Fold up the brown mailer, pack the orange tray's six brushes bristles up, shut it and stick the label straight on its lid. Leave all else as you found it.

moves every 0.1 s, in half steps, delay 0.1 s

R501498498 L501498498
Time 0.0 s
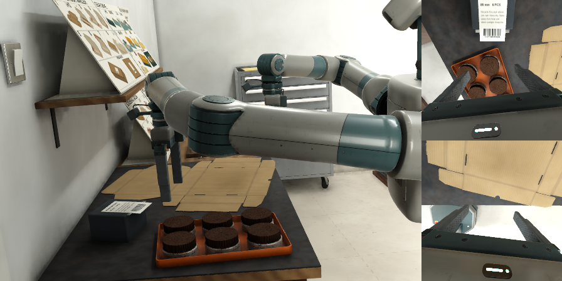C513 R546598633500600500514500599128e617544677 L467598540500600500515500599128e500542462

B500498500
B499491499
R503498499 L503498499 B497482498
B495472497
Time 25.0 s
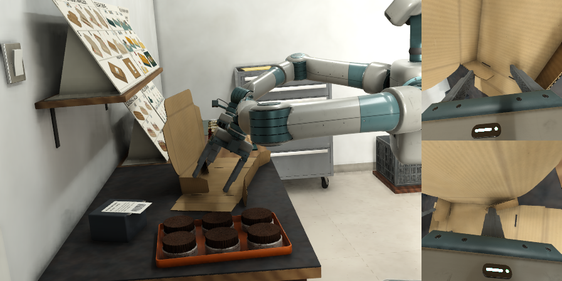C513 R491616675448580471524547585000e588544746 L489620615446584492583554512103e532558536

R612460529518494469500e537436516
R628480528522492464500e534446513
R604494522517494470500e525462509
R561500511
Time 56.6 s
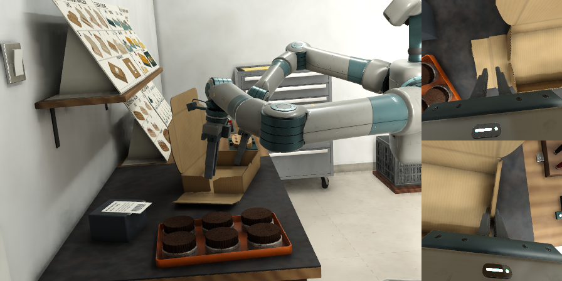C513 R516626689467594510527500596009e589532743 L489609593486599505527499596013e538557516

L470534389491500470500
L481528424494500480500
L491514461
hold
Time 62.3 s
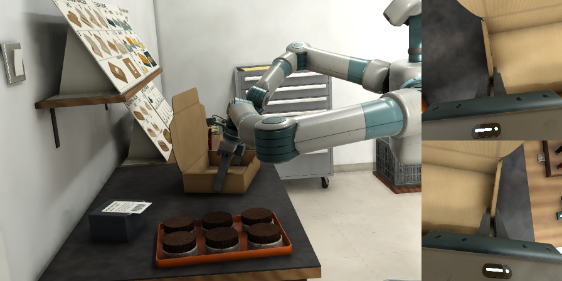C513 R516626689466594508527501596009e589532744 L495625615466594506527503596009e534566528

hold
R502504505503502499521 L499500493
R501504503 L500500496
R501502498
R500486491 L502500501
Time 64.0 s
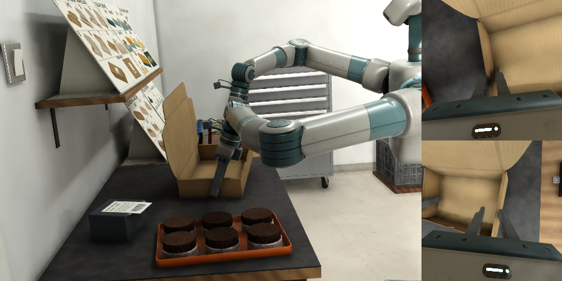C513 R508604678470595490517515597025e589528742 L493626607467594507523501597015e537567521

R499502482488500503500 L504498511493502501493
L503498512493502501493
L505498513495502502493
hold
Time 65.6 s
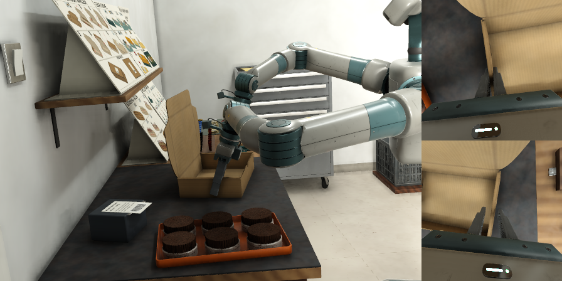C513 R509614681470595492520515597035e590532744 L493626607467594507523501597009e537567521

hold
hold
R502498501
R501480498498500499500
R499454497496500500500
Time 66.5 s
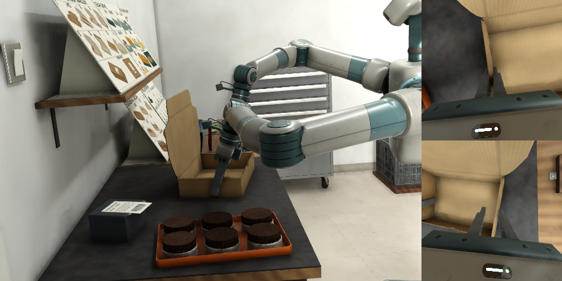C513 R507604676469593482517524596035e591529744 L493626607467594507522501597009e537567520

R455478384466478503500
R451484374463476504465
R450490369463476505500e443560451
R450496369462480503500
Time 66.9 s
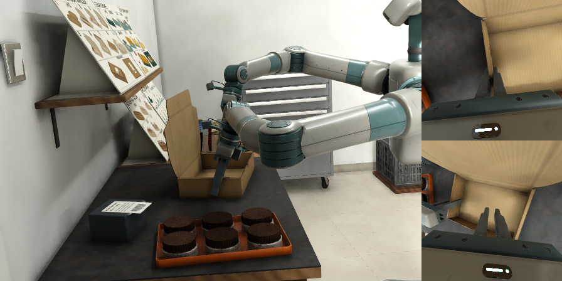C513 R498601655472587460504543590000e582537737 L492626607467594507523501597009e537567521

R450504371461490498500
R446514374461498494500
R445520376463504490500e441578420
R446524378462508488500e446580415
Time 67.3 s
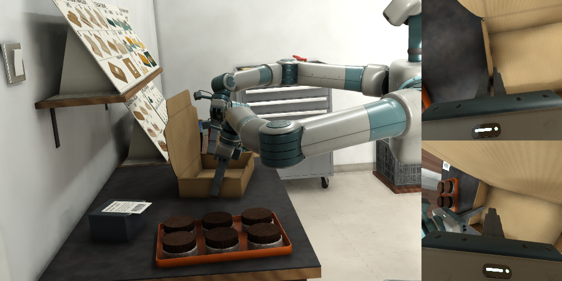C513 R490602636477578442501560580000e575546729 L493626607467594507522501597009e537567521

R446526378462510488500e449582408
R446528378462510488500e454588401
R457522405469508491500e466570418
R477512444e479542447
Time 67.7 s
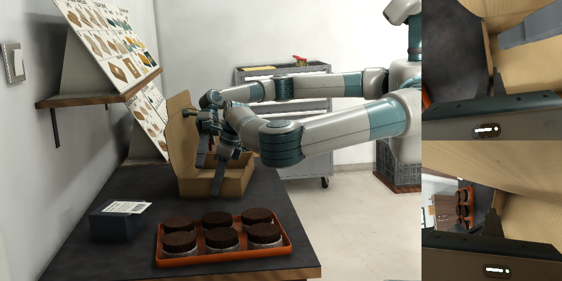C513 R480607612480564426512577563000e565562710 L492626607467594507523501597009e537567521

hold
hold
hold
hold
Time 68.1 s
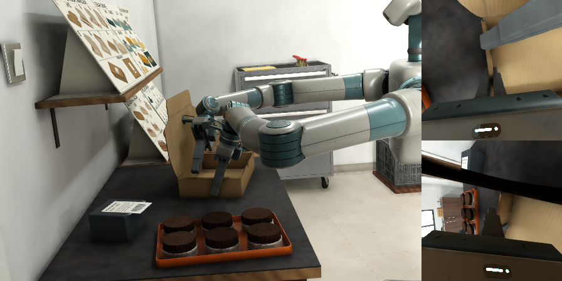C513 R479608610480562424513578561000e564564708 L493626607467594507522501597009e537567521

hold
hold
R505496502
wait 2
R504496502
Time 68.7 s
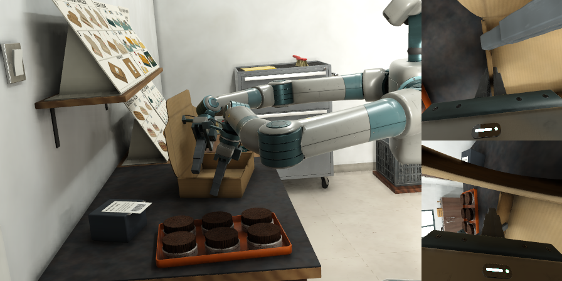C513 R479608610479562424513578561000e564564708 L492626607467594507522501597009e537567521

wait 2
R504510500503502497500 L502494501497500501507
R505522498 L502494501495500502500
R506530496503502497500
R505532498 L502500501
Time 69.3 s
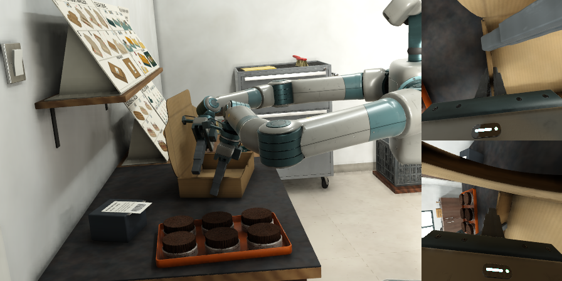C513 R479609610479563425514577562000e564564708 L492625607467594506522502597009e536567521

R504532500 L500502500
R504540502 L500502500497500501507
R504548502 L500504500
R504556500 L500506500
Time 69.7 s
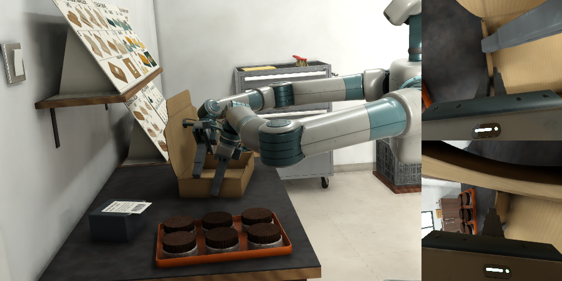C513 R479611610479562425514578560000e564567708 L493626607466594506522502597009e536567521

R504556500
R503552497 L502506501498500499507
hold
hold
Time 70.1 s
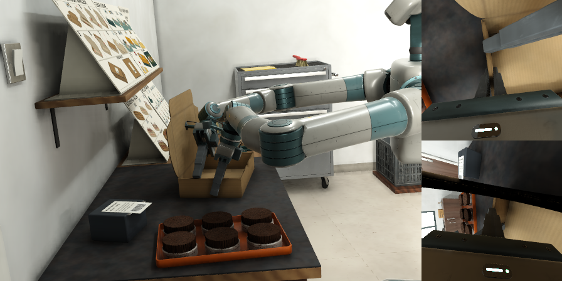C513 R479612610478561423514580559000e565569708 L493626607466594506522502597009e536567521

R503526499 L502504501498500499490
R504504502
R505482502e493462495
R506460507509500500500e497456501 L502502501500500500521
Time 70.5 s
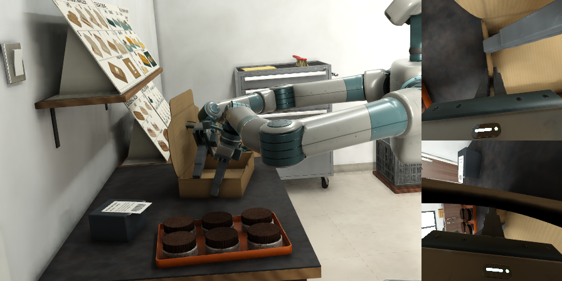C513 R480612611479562424515579560000e564567708 L493626607466594506522502597009e536567521

R514450528512500499500e501444513
R523454556516500498500 L502496501
R532466577519500497500 L504482502502500501500
R533470584519500495500 L504470502503500499500
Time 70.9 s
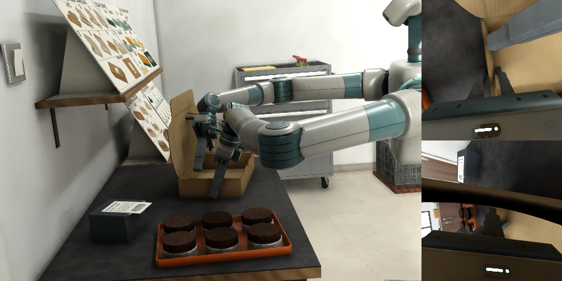C513 R481607614480566428515575565000e565560711 L492627607466594506522502597030e536568521

R534472587520498494500 L503446499
R536470588522498494500e521450537 L503424497
R539472591524498495500e524448539 L509408489
R541474592524498495500e527446538 L520404478500504500500
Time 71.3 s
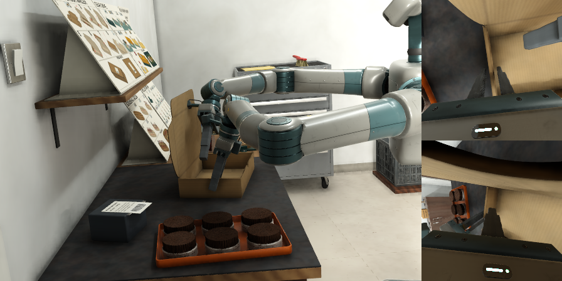C513 R486602629482575436517566573000e569551720 L492619607467594507522500597030e536564520

R541478590523496497500 L543424458499514497500
R539484589522492499500 L560446439497526497500
R538488587522490501500 L578472421498536495500
R539492585521488503500 L589488410498538495500
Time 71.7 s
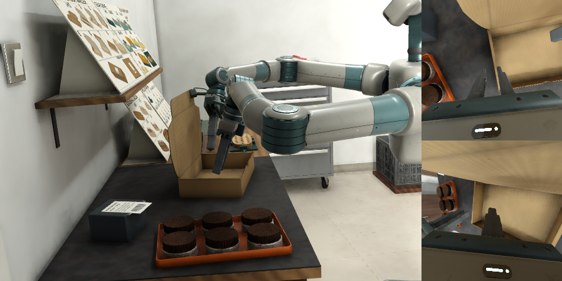C513 R493598647484584448516554583000e576542730 L500605600468594510532501595030e541556509

R539492585521488503500e530476535 L596498405496540494500e561500385
R540492588521488503540 L597502403496540494540
R539492589521488503540 L591502402496540494540
R542490593521488503540 L580504402496536494540
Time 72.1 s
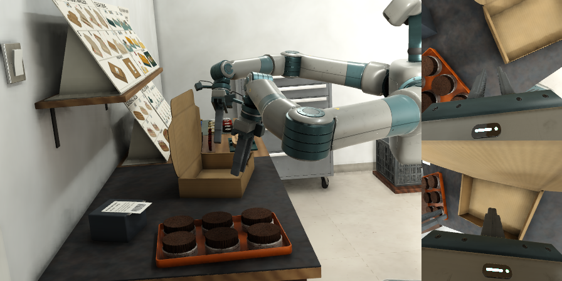C513 R499597660486589456510545589013e580538735 L514604586473595515550501586032e550556495

R543490602524484500540e532478532 L559508401498528495537
R547488612528482497540e532472527 L536514402
R548486624531478494520e528468521 L511518400499508497500
R550484631532478492500 L493522401
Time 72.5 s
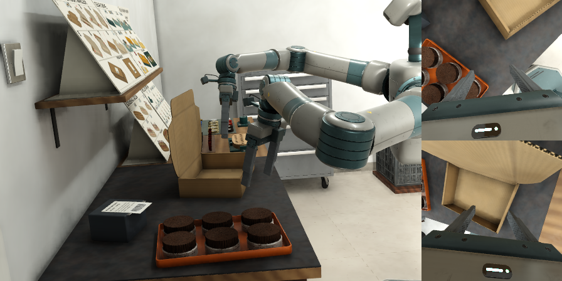C513 R506595677488594468501533594093e587534742 L525605569478596518565501576100e564557477

R550482635533478490500 L482524401
R551482638534478491500 L479524403
R551482638534478491500e532476521 L479524403
R550482631532478492500e532476521 L479522408
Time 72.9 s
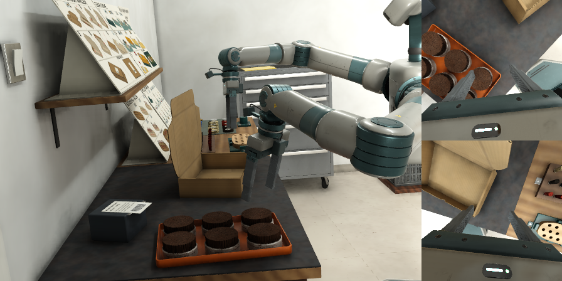C513 R514592700496599485489515598100e594530747 L523609552479596518566500575100e578559467

R536484592523484493500 L486514433
hold
R506498516 L500500491
hold
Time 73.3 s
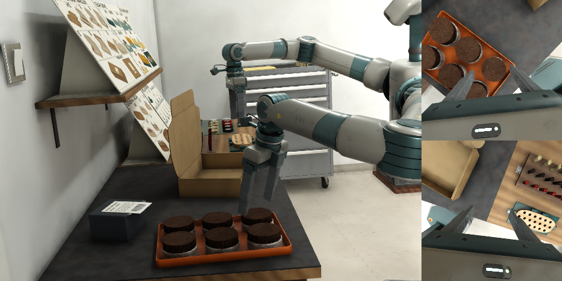C513 R520590717500600499479501598100e599527750 L520612539479596518566500575100e587559461

hold
L504502511
L505508518
L505530518
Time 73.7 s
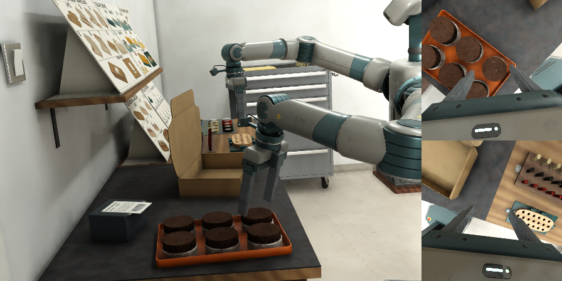C513 R520590717501600500479500598100e598527750 L520613540479596518566501575100e586560462

L502548510
L503548503
L502532501
hold
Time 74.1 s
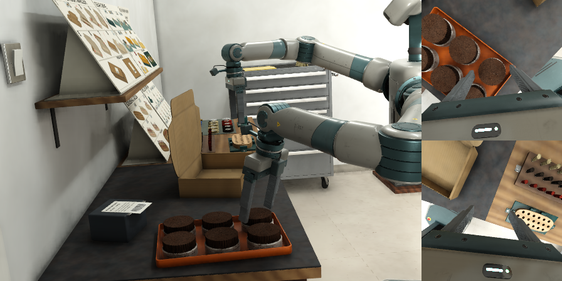C513 R520590717501600500479500598100e598527750 L520620541479596518566500575100e586561462

hold
hold
L502498501500500500472
hold
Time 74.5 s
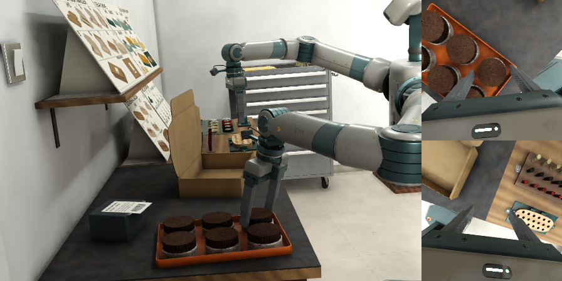C513 R520590717501600500479500598100e598527750 L520621541479596518566501575098e586562462

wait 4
L502496501500500500490
L502492501
L502480501
L502446501
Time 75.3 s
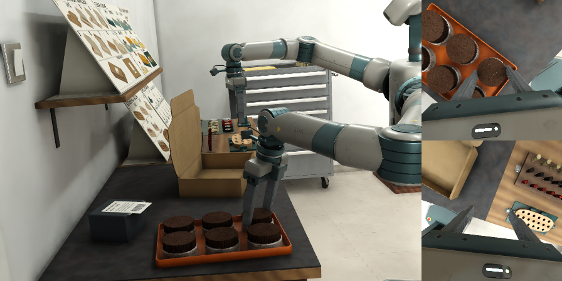C513 R520590717501600500479500598100e598527750 L520621541479596518566500575078e586562462

L502414501
L502422501
L502454501
hold
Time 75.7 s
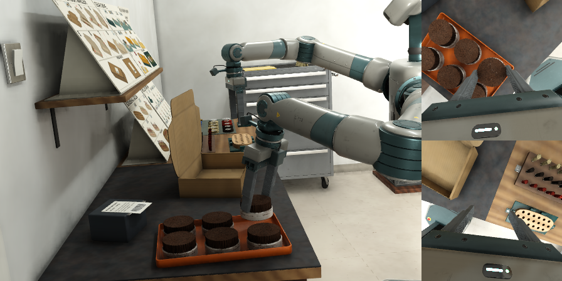C513 R520590717501600500479500598100e598527750 L520609541479596518566500575078e585559462

hold
hold
Re496504498 L513482545500502500500e470492519
L523468587500504500500
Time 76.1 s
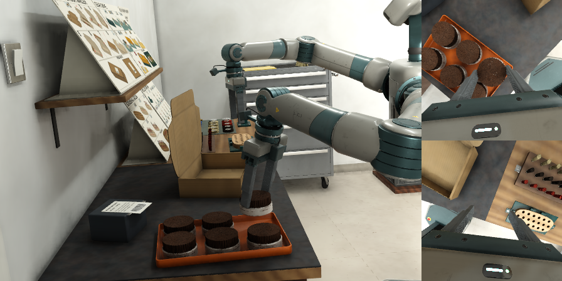C513 R520590717501600500479500598100e598527750 L520609541479596518566500575078e584559463

L530456622499508502500
L528456630500508500500
L517462630500508500500
L505468629500508500500e398486593
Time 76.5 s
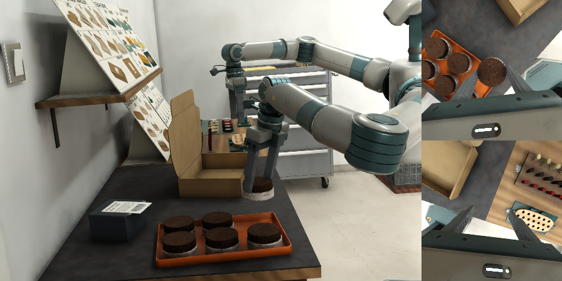C513 R520590718501600500479500598100e598527750 L524602561479596518569501573078e568557474

L488480628500508500500e402486603
Re497502497 L474488630502508501500e406488610
L463494630502508501500e413496613
L456494631502508501500e421496616
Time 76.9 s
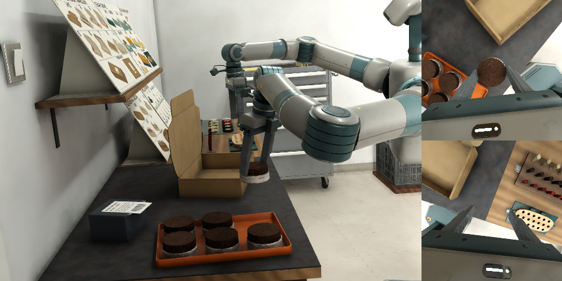C513 R520591718501600500479500598100e598527750 L521600583481596519572501569078e551554493

L455498629502508501500e428496624
L453500628
L452496630501506503500
L454496630501508503500
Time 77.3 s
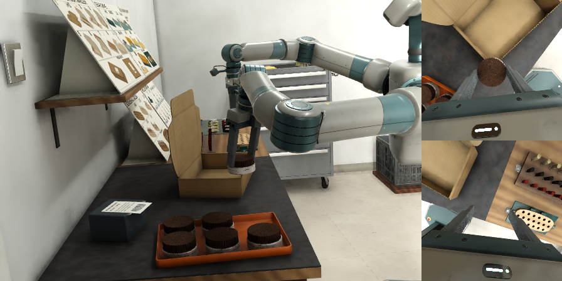C513 R520590718501600500479500598100e599527750 L513599605482596520575500566078e539554514

L455496629501508503500
L453498628501508503500
L451498627502506501500
L453498628502506501500e480492631
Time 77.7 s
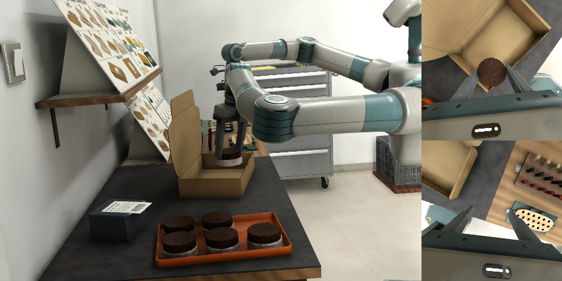C513 R520590718501600500479500598100e599527750 L505599625483596520577500563078e534553530

L451498627501506503500
L451498627501508503500
L451498627501508503500
L454500624503506503500
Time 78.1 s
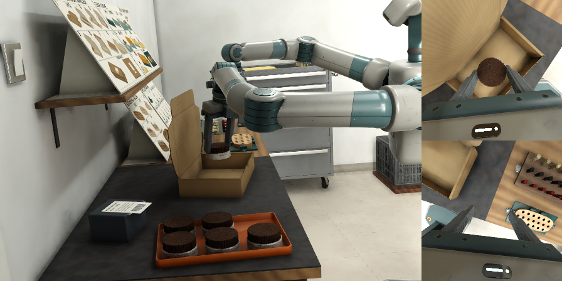C513 R520590718501600500479500598100e599527750 L497599647484597521580500560078e531551553

L472506608503504503500
L489518585
L501536548
L502552520e502526520
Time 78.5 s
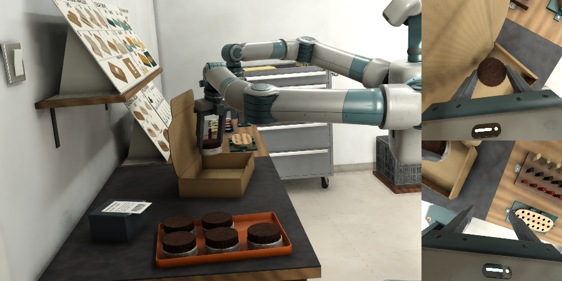C513 R520590718501600500479500598100e599527750 L491601667485596522582500557078e532551575

L501568503
L500576496
L502576496
L502566496
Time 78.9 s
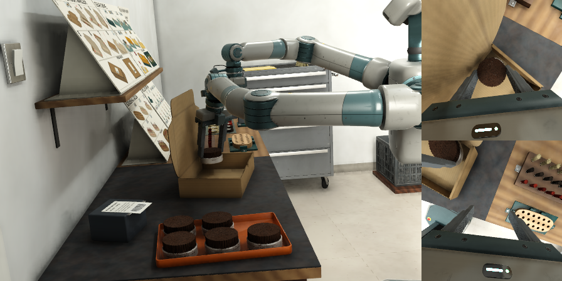C513 R520590718501600500479500598100e599526750 L491613670484596522582500557078e532559576

L501546498
L502528496500500500510
hold
hold
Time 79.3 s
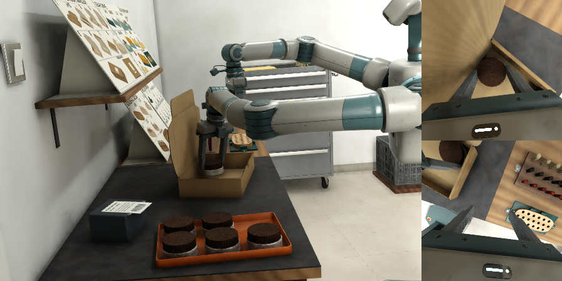C513 R520590718501600500479500598100e599526750 L491621670484596522582500557088e532563576

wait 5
L502498496
hold
hold
L503456493
L506420487
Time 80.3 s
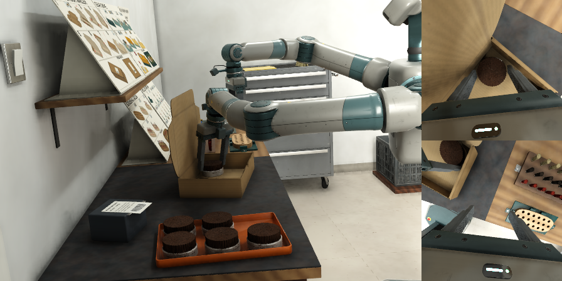C513 R520590718501600500479500598100e599526750 L491622670484596522582500557088e532563575

L514402469502498501500
L526420446500496500500e493460447
L536450418500494500500e490474419
L543472397500494500500e490486398
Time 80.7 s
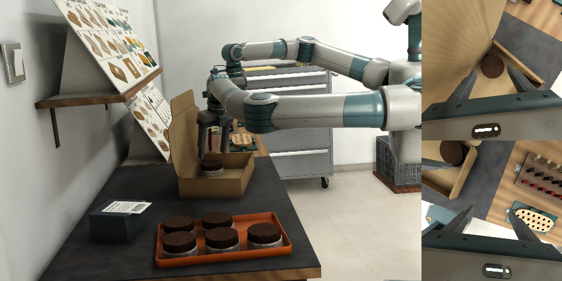C513 R520590718501600500479501598100e599527750 L494607664483596522581501559088e531555567

L550488382500492500500
L554494377499492497500
L555498374499492497500
L555498375499492497512
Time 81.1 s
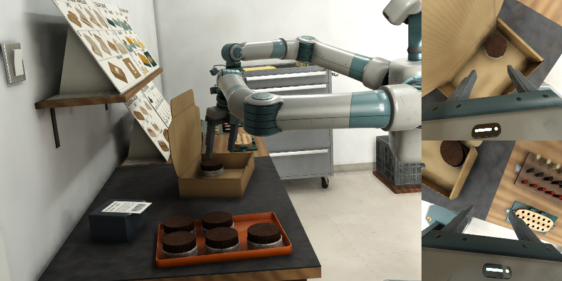C513 R520590718501600500479500598100e599526750 L501605647481596522579501562088e531555551

L555498374499492497500
L555498374499490497500e525504384
L555498374499490497500e531498385
L555498375499492497500
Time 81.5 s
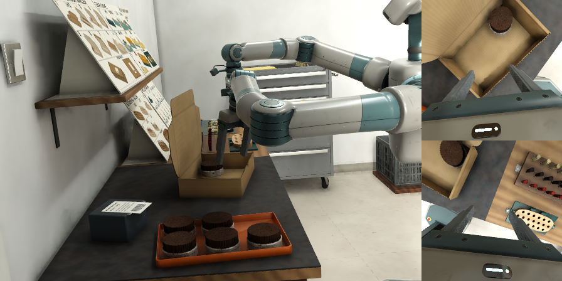C513 R520590718501600500479500598100e599527750 L511605624481596521575501566100e535556524

L555498375499492497500
L555498375499492497500
L555500375499492497500
L557500374498492499500
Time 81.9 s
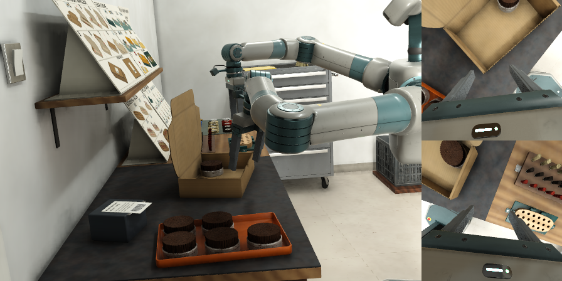C513 R520590718501600500479500598100e599527750 L519604605480596520572501570100e541556509

L555498375498492499500
L555498375498490499500
L546500376499492497500
L533504375499492497500
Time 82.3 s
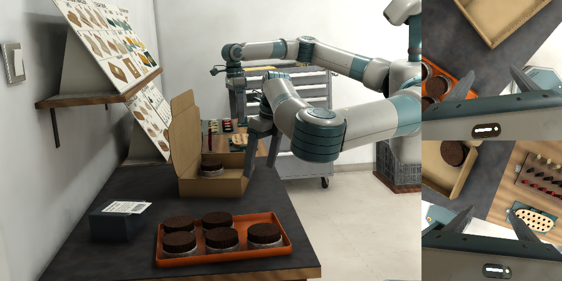C513 R520590718501600500479500598100e598527750 L528604584479596519568501573100e554557489

L516508374
L499512373
L486514372
L477516372
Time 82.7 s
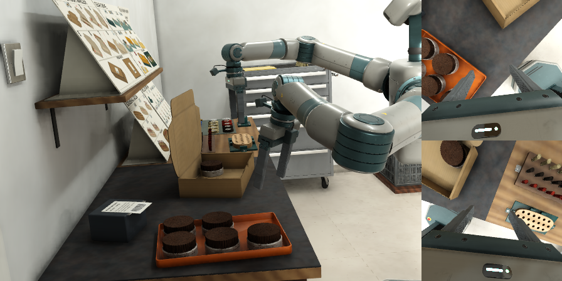C513 R520590717501600500479500598100e598527750 L532606560479596518566500575100e576558468

L474516371
L471516372
L471516372
L471518372
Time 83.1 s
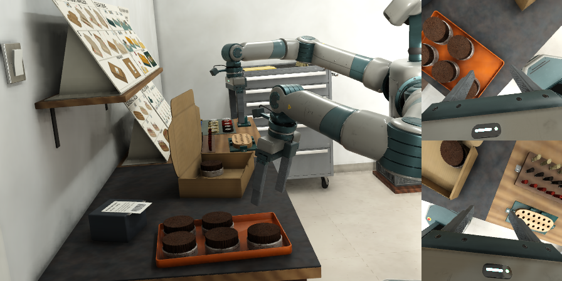C513 R520590717501600500479500598100e598527750 L527609537480596518566500575100e594558458

L473518372
L474516380
L482510416
L491504457
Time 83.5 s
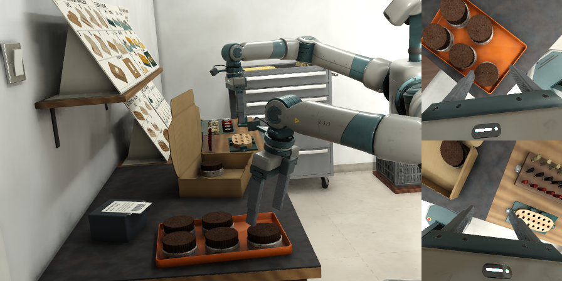C513 R520590717501600500479500598100e598527750 L522612516480596518566500575100e605557453

hold
hold
hold
hold
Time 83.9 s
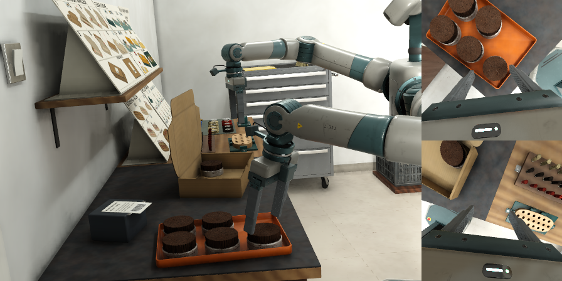C513 R520590717501600500479500598100e598527750 L522613512480596518566500575100e606557453

hold
L502496505
hold
L502496505
hold
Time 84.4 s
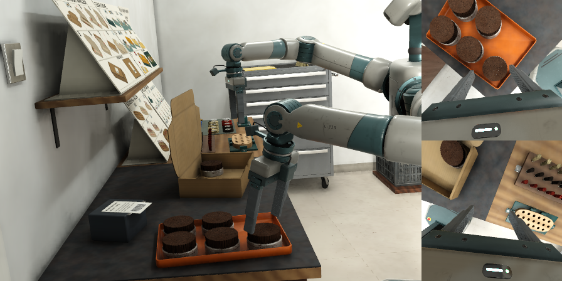C513 R520590717501600500479500598100e598527750 L522613513479596518566500575100e605557453

hold
hold
L504502511
L505508519
L505530519
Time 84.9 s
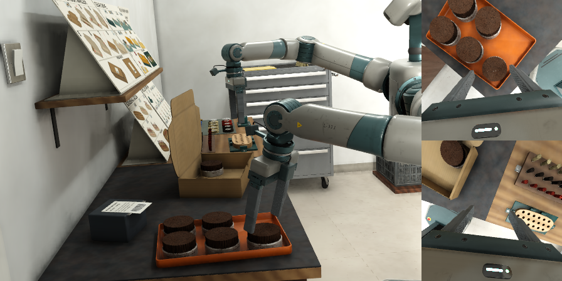C513 R520590717501600500479500598100e598527750 L522613514479596518566500575100e605558454

L503548512
L503548503
L504532500
L503512499
